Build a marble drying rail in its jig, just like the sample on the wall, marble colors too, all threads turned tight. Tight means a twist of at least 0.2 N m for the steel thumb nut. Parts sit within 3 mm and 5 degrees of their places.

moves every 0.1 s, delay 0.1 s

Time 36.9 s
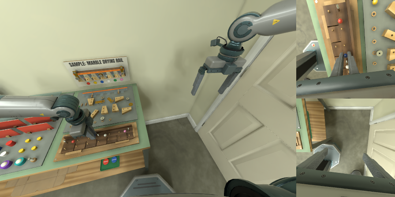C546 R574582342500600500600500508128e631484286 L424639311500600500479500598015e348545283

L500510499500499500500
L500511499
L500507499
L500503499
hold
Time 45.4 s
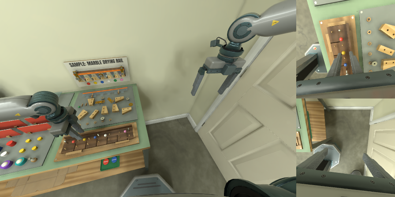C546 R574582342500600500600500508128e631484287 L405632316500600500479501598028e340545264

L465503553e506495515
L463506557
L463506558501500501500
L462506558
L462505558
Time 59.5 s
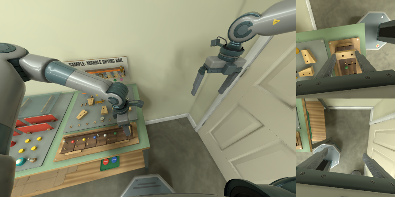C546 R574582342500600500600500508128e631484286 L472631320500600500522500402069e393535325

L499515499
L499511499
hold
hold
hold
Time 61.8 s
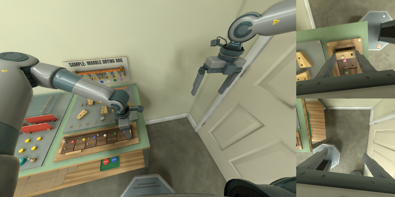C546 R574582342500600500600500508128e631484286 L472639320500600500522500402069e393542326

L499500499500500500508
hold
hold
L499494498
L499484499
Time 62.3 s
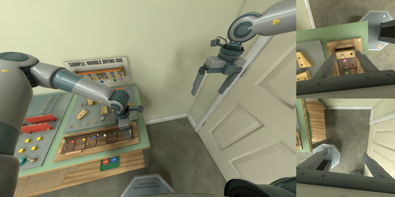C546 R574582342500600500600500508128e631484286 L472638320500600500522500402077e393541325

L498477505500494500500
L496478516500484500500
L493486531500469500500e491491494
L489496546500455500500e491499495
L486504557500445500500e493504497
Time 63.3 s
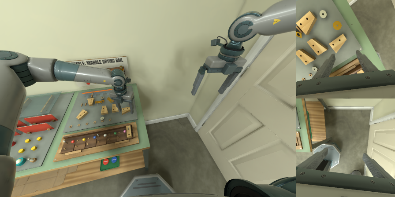C546 R574582342500600500600500508128e631484285 L463636358500600499600500494077e390541324

L492517530501471500500
L496511515501485500500
hold
hold
hold
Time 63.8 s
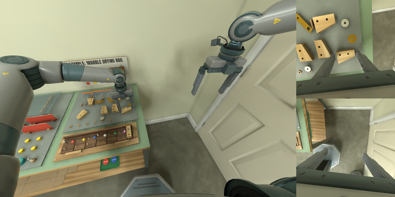C546 R574582341500600500600500508128e631484285 L461641366500600500598500521077e392544325

hold
L499503499
L499507499
L499509498
L500507499501500500500
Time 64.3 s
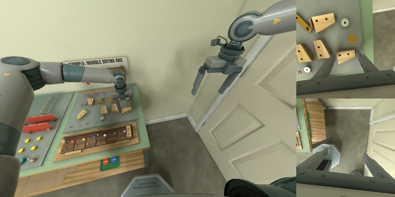C546 R574582342500600500600500508128e631484285 L461643366500600500598500521077e392546325

L500504499
hold
hold
hold
L499499499500500500460
L499499499500500500460
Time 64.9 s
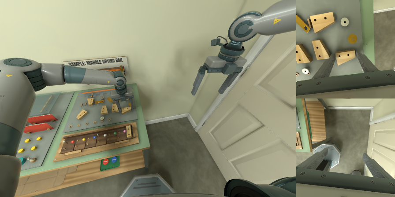C546 R574582342500600500600500508128e631484285 L461644366500600501598500521072e392546325

L500499499500500500460
L500499499500500500490
L500493499500500500490
L499482499500500500490
L499473493501494500500
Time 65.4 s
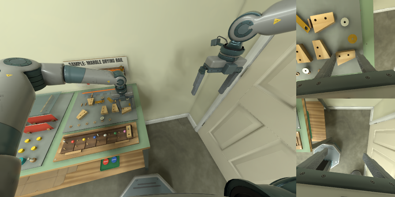C546 R574582341500600500600500508128e631484285 L461641366500600501598500521069e392545325

L498471481500484500500
L497475466500471500500e488480491
L496480455499461500500
L496485448499454500500
L496487445499451500500
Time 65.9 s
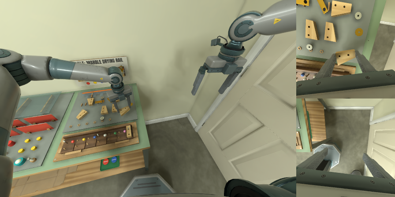C546 R574581341500600500600500508128e631484285 L460631351499600501578500562069e386536321

L496487444499449500500e486488489
L496489443499449500500e488490490
L496492444499449500500e488493491
L496496446499452500500e490498493
L497502453499458500500e492503496
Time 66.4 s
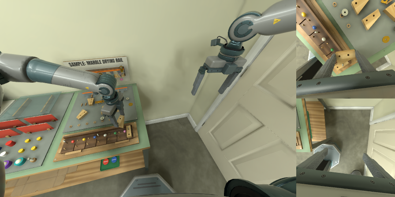C546 R574582342500600500600500508128e631484286 L459628324499600501503499600069e380532316

L497508462499466500500e496508499
L498515477499479500500e499513502
L499516489e501513503
L500512497
hold
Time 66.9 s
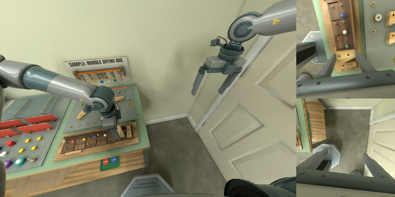C546 R574582342500600500600500508128e631484286 L458633316499600499479501598069e379537316

hold
hold
L500505499
L500511500501500499500
L500514500
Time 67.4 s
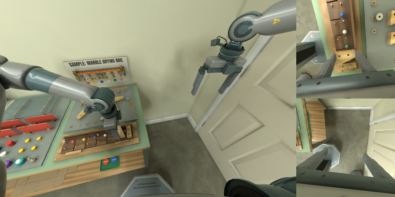C546 R574582342500600500600500508128e631484286 L458635317499600499479500598069e379538317

L500512500
L500507499
hold
hold
hold
hold
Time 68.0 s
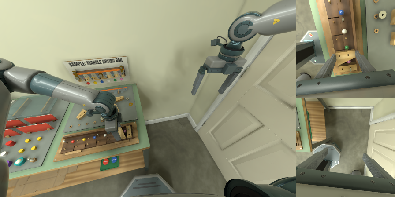C546 R574582342500600500600500508128e631484286 L458639317500600500479500598069e379541317

L499499499500499500513
hold
hold
hold
L500494499
L500484499500501500500
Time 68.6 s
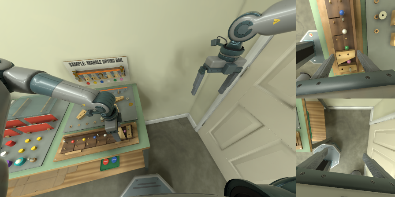C546 R574582342500600500600500508128e631484286 L458638317500600500478500598082e379541317

L499478505500504500500
L496478515500510500500e495481494
L493485530500518500500e494486494
L490494544500526500500e496493496
L488502554500531500500e498500499
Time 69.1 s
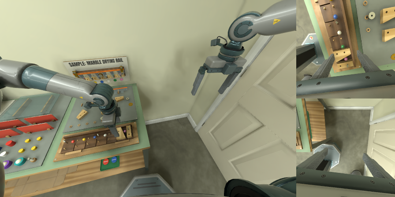C546 R574582342500600500600500508128e631484286 L456631327500600500498500600082e377535315

L487505559501534500500e502503502
L486505560501535500500
L486505559501535500500
L487505559501535500500
L487505559501535500500
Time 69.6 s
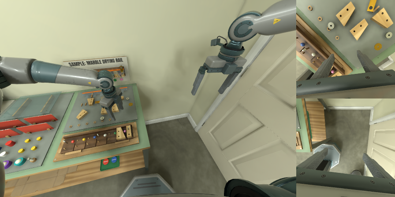C546 R574582342500600500600500508128e631484285 L450633354500600499550500586082e379537316

L487506560501535500500e517510513
L486505560502535500500
L487505560502535500500
L487505559502535500500
L488509553501532501500
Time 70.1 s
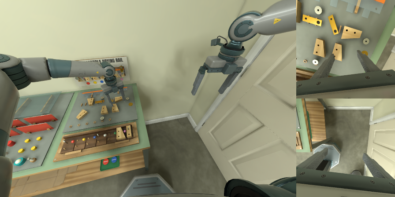C546 R574582342500600500600500508128e631484285 L445635379501600500586500552082e388543322

L490515543501526501500
L494515529502518501500
L497509514502509500500
hold
hold
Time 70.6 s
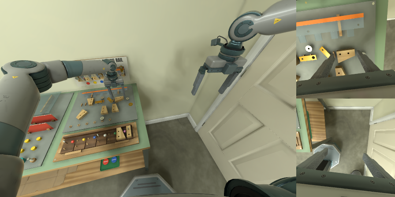C546 R574582341500600500600500508128e631484285 L441641394501600500597500523082e394549326

hold
hold
L500504499
L500508499500500501500
L500509498
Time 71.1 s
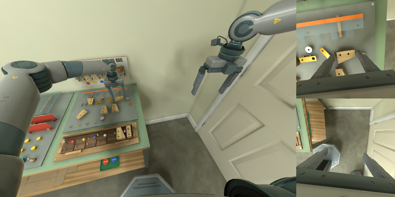C546 R574582341500600500600500508128e631484285 L441642394500600501597500523082e395550327

L500507498
L500504498
hold
hold
hold
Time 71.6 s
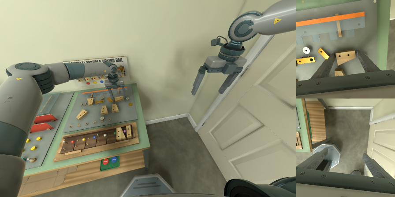C546 R574581341500600500600500508128e631484285 L442644394500600500597500523082e395551327

L500499499500500500460
L500499499500500500460
L500499499500500500460
L499499499500500500490
L499493499500500500490
L499482499500500500490
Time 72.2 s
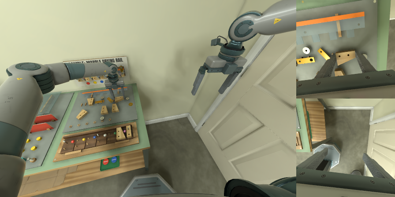C546 R574582341500600500600500508128e631484285 L442644394499600500597500523069e395551327

L500473493501497500500
L500472482500491500500e488481493
L500477466500482500500e480478488
L500485451499474500500
L501490441499468499500
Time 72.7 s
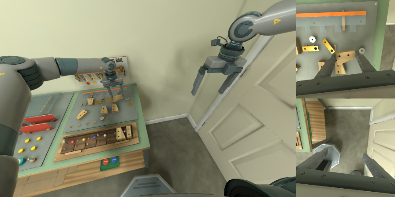C546 R574582341500600500600500508128e631484285 L442634384499600501591501541069e388542322

L501492437499466499500
L501492436499465499500
L501492436499465500500e477486481
L501492436499465500500
L502493435498465500500
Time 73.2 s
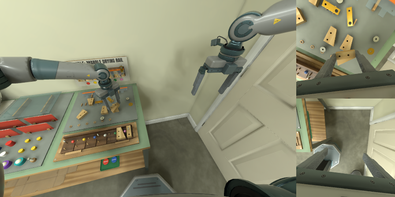C546 R574582342500600500600500508128e631484285 L443630353499600501552499586069e375535313

L502493435499465499500
L501493435499465499500e483494483
L501492436499465500500e485494485
L502492436498465500500e489495488
L502497442499468500500e491500491
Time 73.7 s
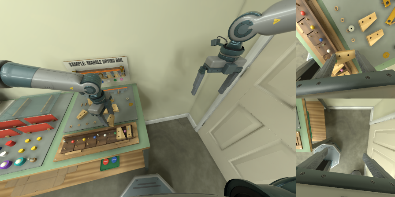C546 R574582342500600500600500508128e631484286 L444627327499600500504500600069e367532305

L501505453499474500500e494505495
L500513468499482500500
L500517483
L500515493
hold
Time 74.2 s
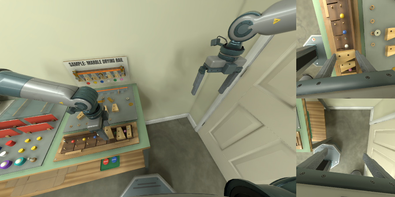C546 R574582342500600500600500508128e631484286 L444633313499600499478501598069e365536304

hold
hold
hold
L500500500
L500503500
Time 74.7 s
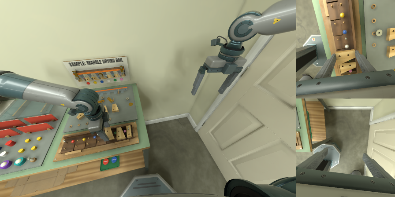C546 R574581342500600500600500508128e631484286 L444633314499600499479501598069e365537304

L500509499
L500513498
L500513498
L500510499
hold
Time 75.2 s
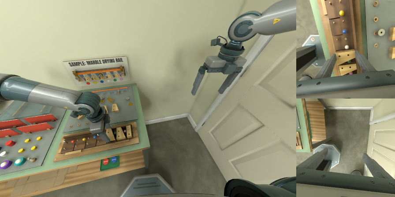C546 R574582342500600500600500508128e631484286 L444638314500600499479501598069e366541305

L499501499501500500500
hold
hold
hold
L500500499500500500513
hold
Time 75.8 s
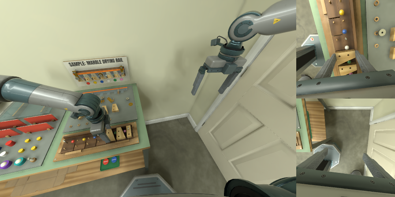C546 R574582342500600500600500508128e631484286 L444638314500600500478500598069e365541305

hold
hold
L500494499
L500484499e500486498
L499477505
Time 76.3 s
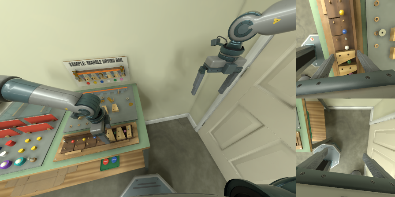C546 R574582342500600500600500508128e631484286 L444637314500600500478500598082e365539305

L498478515
L496486530
L494496545500501500500
L493503555e508500508
L493507559500502500500e511502512
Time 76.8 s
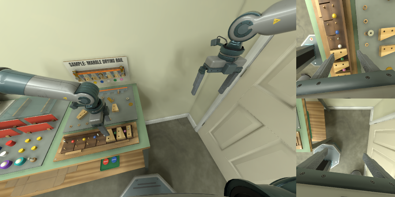C546 R574582342500600500600500508128e631484286 L442632329500600499479501598082e366535305

L493507559e513505514
L492508558501502500500e513507514
L492508559e516509516
L492508559e518509517
L493510554501501500500
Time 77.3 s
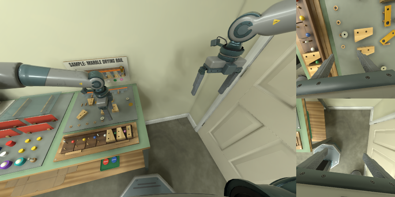C546 R574582342500600500600500508128e631484286 L439636356500600499481501598082e373538312

L494516543
L496516529502501500500
hold
L499503504
hold
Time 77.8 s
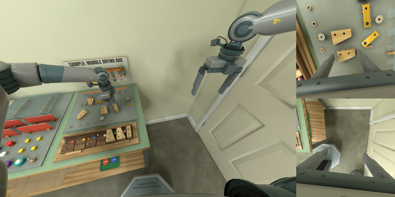C546 R574582341500600500600500508128e631484285 L437641369500600500483500598082e377543315

hold
hold
hold
L499504499
L499508499
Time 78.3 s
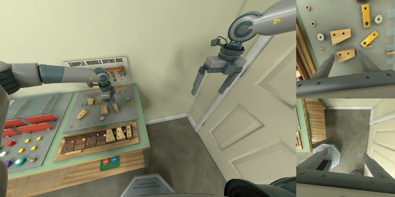C546 R574582342500600500600500508128e631484285 L437641369500600500483500598082e377543316

L499509499
L500507500
hold
hold
hold
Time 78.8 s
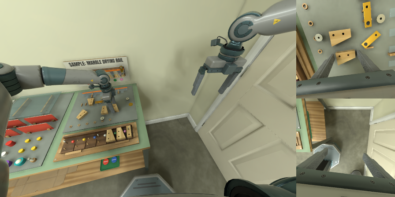C546 R574582342500600500600500508128e631484285 L437644369500600500483500598082e378545316

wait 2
L500499499500500500460
L500499499500500500460
L500499499500500500460
L499499499500500500490
L499493499500500500490
L499482499500500500490
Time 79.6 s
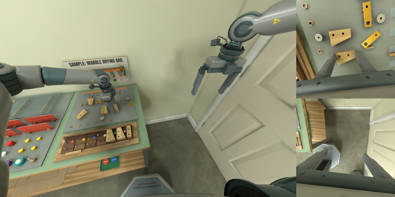C546 R574582342500600500600500508128e631484285 L437644369500600500483500598069e378545316

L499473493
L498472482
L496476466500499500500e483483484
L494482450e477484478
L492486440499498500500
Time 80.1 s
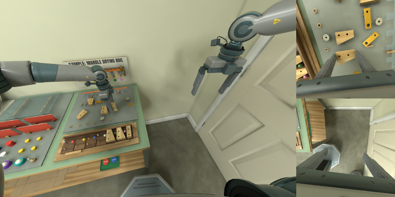C546 R574582341500600500600500508128e631484285 L436634361500600501482499598069e371537310

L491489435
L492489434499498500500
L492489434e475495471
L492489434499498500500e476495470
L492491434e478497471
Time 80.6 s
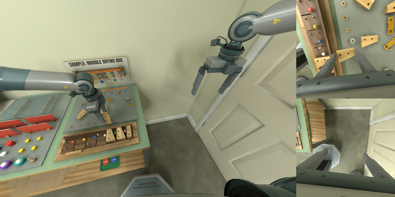C546 R574582342500600500600500508128e631484286 L433629333500600502480499598062e359534296

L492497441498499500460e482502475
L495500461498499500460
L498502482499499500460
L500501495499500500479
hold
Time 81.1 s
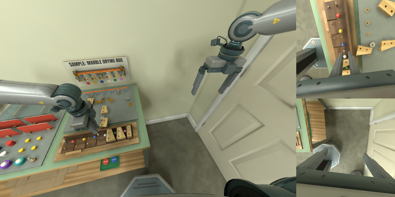C546 R574581342500600500600500508128e631484286 L430628314500600501478499598000e353535289

hold
L500499499
L500499501500501500540
L499499511499505499540
L498501525498511499540
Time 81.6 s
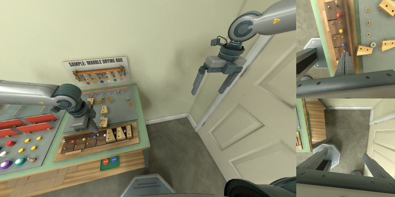C546 R574581342500600500600500508128e631484286 L430628315500600500479500598031e354535289

L496507541496518498540
L494516551495522498526e517506524
L494527548495521498500
L495532537497517499500
L498524519
